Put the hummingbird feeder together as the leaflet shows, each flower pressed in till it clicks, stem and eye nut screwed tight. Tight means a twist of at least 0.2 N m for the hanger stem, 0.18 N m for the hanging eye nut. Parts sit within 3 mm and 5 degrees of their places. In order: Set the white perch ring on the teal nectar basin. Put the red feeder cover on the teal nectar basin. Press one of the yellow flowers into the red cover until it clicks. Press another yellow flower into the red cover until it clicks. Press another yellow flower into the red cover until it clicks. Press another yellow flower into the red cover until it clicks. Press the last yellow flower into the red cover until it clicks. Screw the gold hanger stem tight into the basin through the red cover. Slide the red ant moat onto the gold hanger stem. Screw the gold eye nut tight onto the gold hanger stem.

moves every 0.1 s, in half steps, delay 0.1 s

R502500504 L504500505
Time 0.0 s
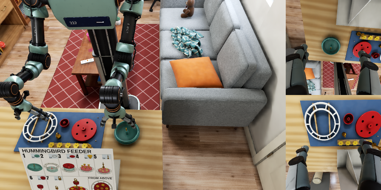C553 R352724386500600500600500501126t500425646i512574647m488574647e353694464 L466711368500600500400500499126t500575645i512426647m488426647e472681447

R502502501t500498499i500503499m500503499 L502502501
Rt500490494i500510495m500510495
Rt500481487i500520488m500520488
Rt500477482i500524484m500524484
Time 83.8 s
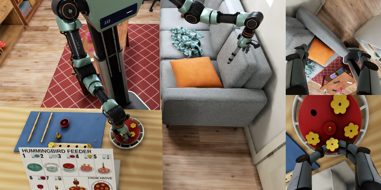C553 R465763377500600500587499450029t500477645i512523646m488524646e417699445 L634710481500600500422500438126t500575645i512426647m488426647e568667529

R501480506
R500480503i500502500
R499488504t500499500
hold
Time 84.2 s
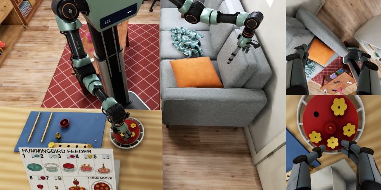C553 R465758377501600500587499450039t500472645i512528646m488528646e417699445 L634710481500600500422500438126t500575645i512426647m488426647e568667529

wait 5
R502500504
hold
hold
hold
R506498502500506500500
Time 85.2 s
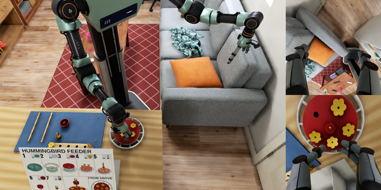C553 R465758377501600500587499450040t500471645i512528646m488528646e417699445 L634710481500600500422500438126t500575645i512426647m488426647e568667529

R516496499500512500500
R522494496499516502500
R525494496499518502500
R522498496500516500500
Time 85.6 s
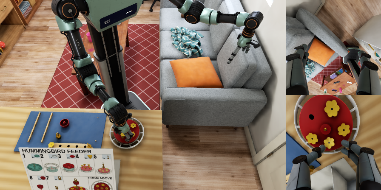C553 R468758376500600500583500444040t500471645i512528646m488528646e420698444 L634710481500600500422500438126t500575645i512426647m488426647e568667529

R513502499500512500500
R506502502
R502500504500502500500
hold
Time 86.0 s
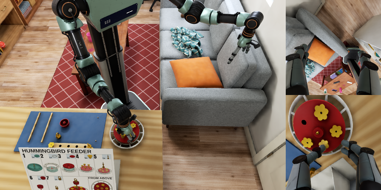C553 R471758375500600500577500436040t500471645i512528646m488528646e423697443 L634710481500600500422500438126t500575645i512426647m488426647e568667529

hold
R499502504
R499506504
R499510502
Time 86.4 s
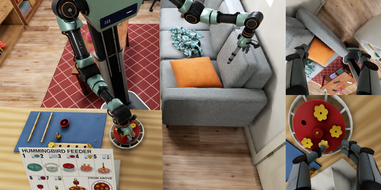C553 R471758375500600500577500436040t500471645i512528646m488528646e423697443 L634710481500600500422500438126t500575645i512426647m488426647e568667529

R499510502
R499512502
R499500504 L498502503
hold
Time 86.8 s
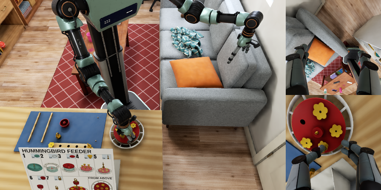C553 R471759374500600500577501436041t500470645i512528646m488528646e424696442 L634710481500600500422500438126t500575645i512426647m488426647e568667529

hold
hold
hold
hold
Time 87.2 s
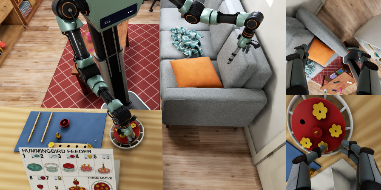C553 R471759374500600500577500436040t500471645i512528646m488528646e424697442 L634710480500600500422500438126t500575645i512426647m488426647e568667528

R498498506
R490496510498506499500 L498502506
R479492515498512499500
R476490517500514500500
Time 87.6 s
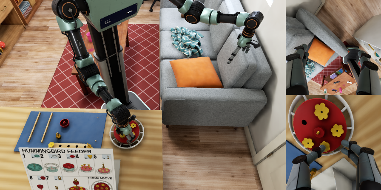C553 R469758375500600500575500434040t500471645i512528646m488528646e422697443 L634710481500600500422500438126t500575645i512426647m488426647e568667529

R477492515499512502500
R485494511499508502500
hold
R502500504
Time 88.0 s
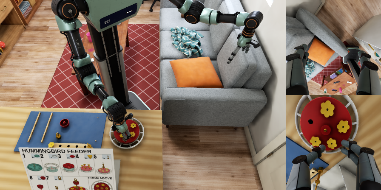C553 R465756377500600499570500428040t500471645i512528646m488528646e418699446 L633710481500600500422500438126t500575645i512426647m488426647e568667529

hold
hold
hold
R510500493500504500500
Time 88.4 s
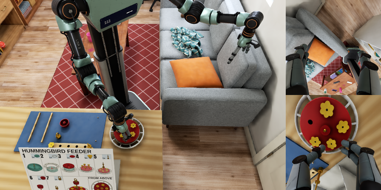C553 R465757377500600499570500428040t500471645i512528646m488528646e418699446 L634710481500600500422500438126t500575645i512426647m488426647e568667529

R518500481500508500500
R518504481501508498500
R515508486501508498500
R509506494
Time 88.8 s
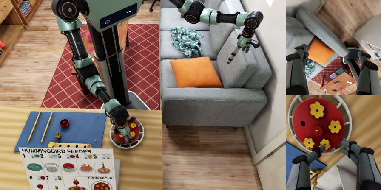C553 R469757373500600500566500425040t500471645i512528646m488528646e421697442 L634710481500600500422500438126t500575645i512426647m488426647e568667529

hold
hold
hold
R499502504
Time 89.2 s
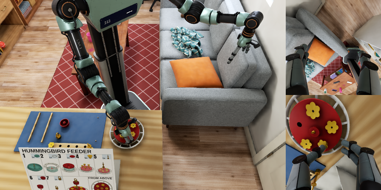C553 R470758372501600500565500424040t500471645i512528646m488528646e422696441 L633710481500600500422500438126t500575645i512426647m488426647e568667529

R500506503
R500510500
R499510502
R499510502
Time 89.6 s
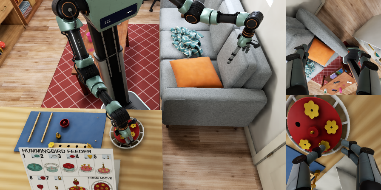C553 R470759372501600500565500424040t500471645i512528646m488528646e423696441 L634710481500600500422500438126t500575645i512426647m488426647e568667529

R500514503
R498498506 L496502505
Rt500501501
L499502502
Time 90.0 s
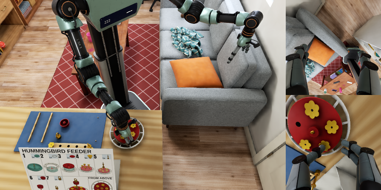C553 R469759372500600501565500424040t500471645i512528646m488528646e423696440 L633710481500600500422500438126t500575645i512426647m488426647e568667529

hold
hold
hold
R492496514499496502500
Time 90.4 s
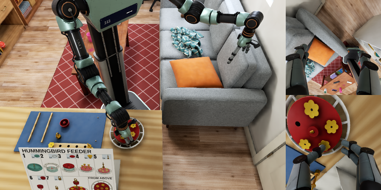C553 R469759372500600500565500424040t500471646i512528646m488528646e423696440 L633710481500600500422500438126t500575645i512426647m488426647e568667529

R484490526499492502500
R482490529499490502500
R484490526498490499500
R490494517500494500500
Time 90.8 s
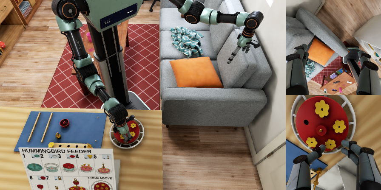C553 R466757376500600499569500428040t500471646i512528646m488528646e420698444 L633710481500600500422500438126t500575645i512426647m488426647e568667529

hold
hold
hold
hold
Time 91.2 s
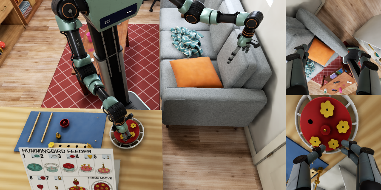C553 R466757377500600500570500429040t500471646i512528646m488528646e418698445 L633710481500600500422500438126t500575645i512426647m488426647e568667529

R491504513
R481508523
R476508527
R478508524
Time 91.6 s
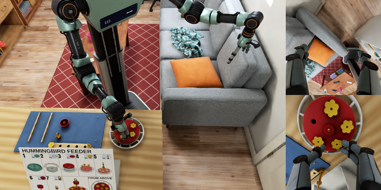C553 R463758380500600500570500429040t500471646i512528646m488528646e416699447 L633710481500600500422500438126t500575645i512426647m488426647e568667529

R487510518
R496512509
R499516504
R499518504
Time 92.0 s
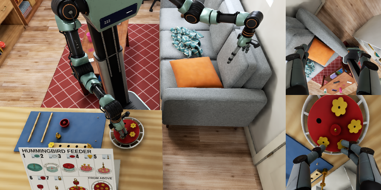C553 R461759382500600499570499429039t500471646i512527646m488527646e413700450 L633710481500600500422500438126t500575645i512426647m488426647e568667529

R498524506i500501501m500501501
R498528506
hold
R498528506i500502502m500502502
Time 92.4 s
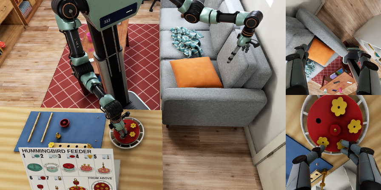C553 R461759382500600499570499429039t500470645i512527646m488527646e413700449 L633710481500600500422500438126t500575645i512426647m488426647e568667528

Rm500503502
Rt500501500
R497530508i500503502m500504502
R498532506i500503502
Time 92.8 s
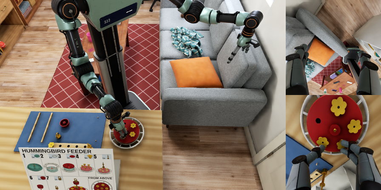C553 R461759381500600499570499429039t500470645i512527646m488526646e413700449 L633710481500600500422500438126t500575645i512426647m488426647e568666528

R497536508i500504502m500505502
Rt500502501
Rt500503501i500505502m500506502
R497536508502500501500
Ri500505502m500506502
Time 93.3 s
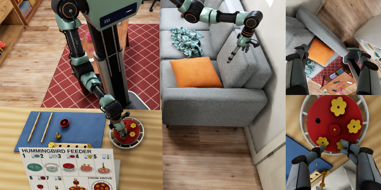C553 R461759381500600499570499429039t500470645i512527646m488526646e413700449 L633710481500600500422500438126t500575645i512426647m488426647e568666528

R498532506i500502501m500503501
R498512506t500503500i500498500m500499500
R491488506t500507499i500495499m500495499
R458470500500506500500t500501500i500500501m500501500
R420460494498512499500i500502500m500501500
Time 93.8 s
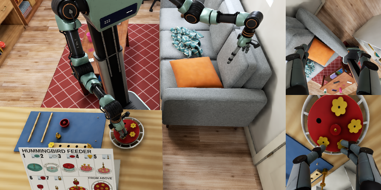C553 R460759381500600500570500429035t500473645i512525646m488526646e412700449 L633710480500600500422500438126t500575645i512426647m488426647e568667528

R395468496500514500500
R386480494500514500500i500501500
R389488489500516500500
R392494486500516500500
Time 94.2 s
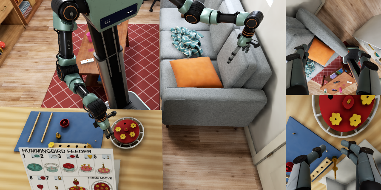C553 R440752379500600499563500422037t500472645i512527646m488526646e390696445 L633709481500600500422500438126t500575645i512426647m488426647e568667529

R390496485500516500500
R389498486500514500500
R385498489500514500500
R382498489499516502500
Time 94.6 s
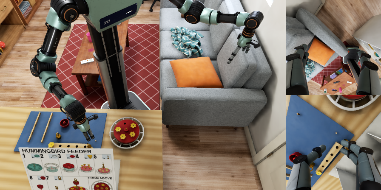C553 R416751375500600500554500416037t500472645i512527647m488526646e365682440 L633710480500600500422500438126t500575645i512426647m488426647e568666528

R385500489499516502500
R382502489499514502500
R383504487499514502500
R383506487497516500500
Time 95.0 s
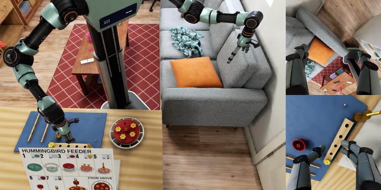C553 R392752373500600500544500410037t500472645i512527647m488526646e349659434 L633710481500600500422500438126t500575645i512426647m488426647e568666529

R388514491498514499500
R397520492497514500500
R425526498497510500500
R453528503499506502500
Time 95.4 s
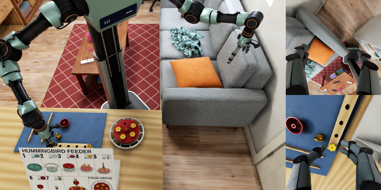C553 R369756368500600500534500406037t500472645i512527647m488526646e345648431 L633710481500600500422500438126t500575645i512426647m488426647e568666528

R479516505
R495502506
hold
hold
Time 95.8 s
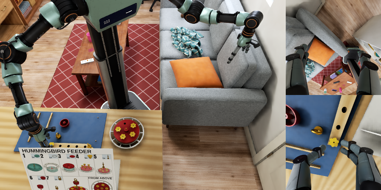C553 R363761368500600500531500405037t500472645i512527647m488526646e346654434 L633710481500600500422500438126t500575645i512426647m488426647e568666528

R496502505
R495514504
R496522505498500499500
R498526506
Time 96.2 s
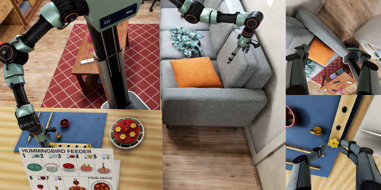C553 R363762368500600500531500405037t500472645i512527647m488526646e347657435 L633710481500600500422500438126t500575645i512426647m488426647e568666528

R498522506
R498514506
R498506503
hold
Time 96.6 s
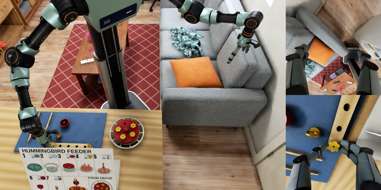C553 R364768368500600500531500405037t500472645i512527647m488526646e350664437 L633710481500600500422500438126t500575645i512426647m488426647e568666528

hold
R496494505
Rt500504500i500496500m500496500
Rt500511500i500489500m500490500
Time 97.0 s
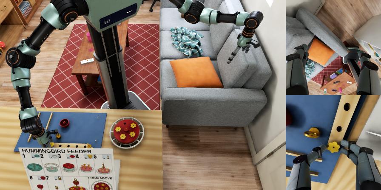C553 R364768368500600500531500405037t500472645i512527647m488526646e351665437 L633710481500600500422500438126t500575645i512426647m488426647e568666528

R498496506497498500500t500504499i500496499m500497499
Rt500502500i500498500m500498500
R496498505t500503499i500497499m500498499
Rt500511497i500492498m500492498
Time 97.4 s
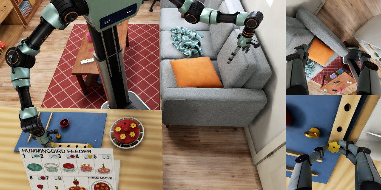C553 R364769368500600499532499405027t500477645i512521646m488522646e350665437 L633710481500600500422500438126t500575645i512426647m488426647e568666528

R496500505t500516494i500487496m500488496
R496500505499502502500t500517494i500487496m500487496
Ri500487496
hold
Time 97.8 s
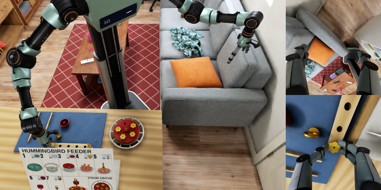C553 R363769368500600500532500405022t500480645i512519646m488520646e351665437 L633710481500600500422500438126t500575645i512426647m488426647e568666528

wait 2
R498500506t500520492i500484494m500484495
R498502506t500521491i500483494m500483495
Ri500482494
R498498503t500516493i500487496m500485495
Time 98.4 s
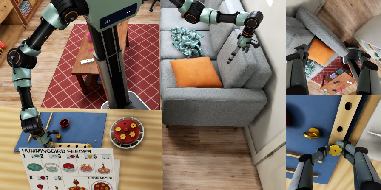C553 R364770368500600500532500405010t500487643i512513644m488515645e351666437 L633710481500600500422500438126t500575645i512426647m488426647e568666528

Rt500515493i500489496m500486495
Rt500514494m500487496
Rt500513495i500491497m500489496
Rt500512495i500493497
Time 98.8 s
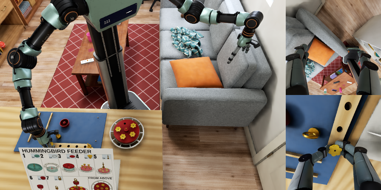C553 R364770368500600499532499405010t500487643i512512645m488515645e351666437 L633710481500600500422500438126t500575645i512426647m488426647e568666528

Rt500511496i500494498m500491497
Rt500509496i500495498m500492497
R496492505t500507497i500496499m500494498
R501474506500494500500t500506498i500497499
R510452507500486500500
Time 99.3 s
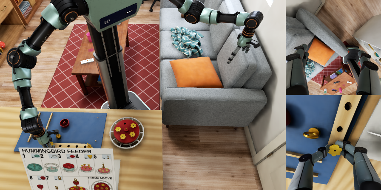C553 R364769368500600500532500405011t500487643i512513645m488516645e351666437 L633710481500600500422500438126t500575645i512426647m488426647e568666528

R536438516499474502500m500494498
R565436527497462500500t500505498i500497499
R584450531497456500500i500498499m500495499
R594462533499452502500t500504498
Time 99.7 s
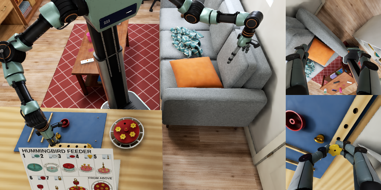C553 R375758371500600500553499415011t500486644i512513645m488516645e345653434 L633710481500600500422500438126t500575645i512426647m488426647e568666528

R598472531500452500500
R601480534500454500500m500495498
R601486534500454500500
R605490536500454500500
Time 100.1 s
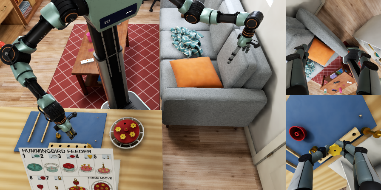C553 R397753378500600500579500439012t500486644i512514645m488516646e347659436 L633710481500600500422500438126t500575645i512426647m488426647e568666528

R605492536500454500500t500506498i500496499m500494498
R606496534500452500500t500507498m500493498
R603500535500454500500t500508498i500495499m500492498
R606502537500454500500
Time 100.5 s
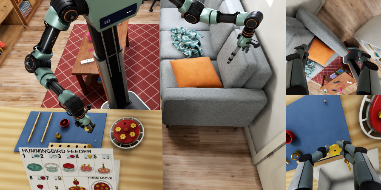C553 R420752384500600500596500470011t500486644i512513645m488516646e361681444 L633710481500600500422500438126t500575645i512426647m488426647e568667528

R602504536500454500500t500506498i500496499m500493498
R606506537500452500500t500504498i500498499m500495498
R606510537500452500500t500502499i500499500m500497499
R605512536500452500500t500501500i500501500m500498499
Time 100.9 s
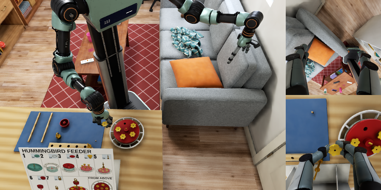C553 R442752391501600500600499505012t500486644i512514646m488516646e386698454 L633710481500600500422500438126t500575645i512426647m488426647e568667529

R601518534499454502500t500500501
R593522532497458500500i500501500m500499499
R566528525498472499500t500499500m500499500
R537530517500486500500i500501500
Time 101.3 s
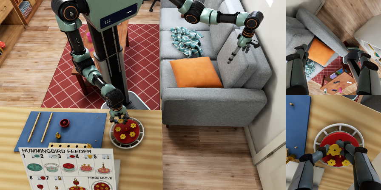C553 R463756398500600500593500536014t500485645i512515646m488516646e412703463 L634710481500600500422500438126t500575645i512426647m488426647e568667529

R516520509500494500500
R504508505i500501501m500499500
Rt500502499i500499500
Rt500504498i500498499m500498499
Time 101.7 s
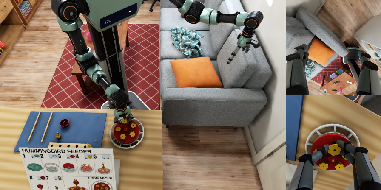C553 R466760399500600500592500540015t500484645i512516646m488516646e417703465 L633710481500600500422500438126t500575645i512426647m488426647e568667529

Rt500502499i500498499m500499499
R501506506m500498500
R500514507t500503499i500498499m500497499
R500514507t500505499i500497500m500495499
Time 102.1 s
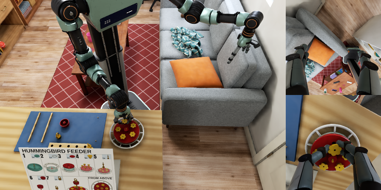C553 R466760399500600500592500540014t500485644i512515646m488516646e417703465 L633710481500600500422500438126t500575645i512426647m488426647e568667529

R501512506
R501506506
Rt500503499m500497499
Rt500502499i500499499
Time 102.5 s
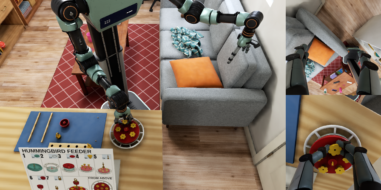C553 R466762399500600500592500539013t500485645i512515647m488516646e417703465 L633710481500600500422500438126t500575645i512426647m488426647e568667529

Rm500498499
Rt500501500i500499500
Rt500501500i500499500m500499500
R502502504500498500500t500499500i500501500m500501500
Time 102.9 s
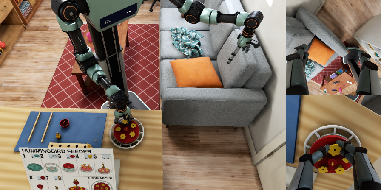C553 R466762399500600500592500539014t500485645i512515646m488516646e417703466 L633710481500600500422500438126t500575645i512426647m488426647e568667529

Rt500498500i500502500m500502500
Rt500497500i500504500m500504500
Rt500496500i500505500m500505500
R499500504t500489500i500511500m500511500
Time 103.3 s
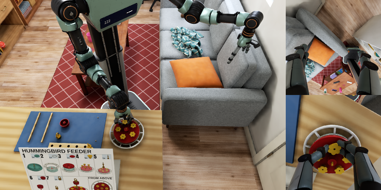C553 R466762399500600500592500540019t500482645i512518647m488519646e417703465 L633710481500600500422500438126t500575645i512426647m488426647e568667529

R499492504m500508500
R499484504t500492500m500506500
R501480506
R501480506
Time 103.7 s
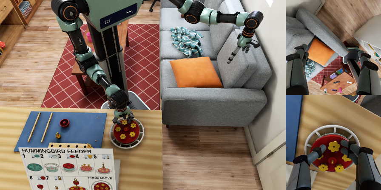C553 R466760399500600500592500540038t500472645i512527647m488527646e417703465 L633710481500600500422500438126t500575645i512426647m488426647e568667529

R502488504
R500496503
hold
hold
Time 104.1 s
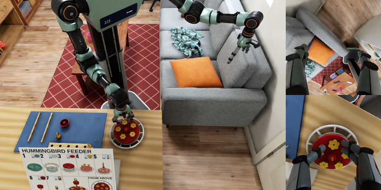C553 R466758399500600500592500540040t500471645i512528647m488528646e417703465 L633710481500600500422500438126t500575645i512426647m488426647e568667529

R490500500
R478500496
R472502495
R475506494
